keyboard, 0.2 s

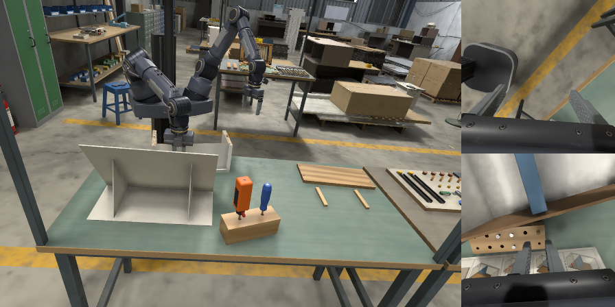R -150 572 929, 0 100 0, 100 0 3, 22. L 162 486 1362, -1 100 0, 61 0 -79, 104. Base. Camera 682, 5 49 87, 99 -11 0

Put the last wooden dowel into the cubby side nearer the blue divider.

R> d1 f14
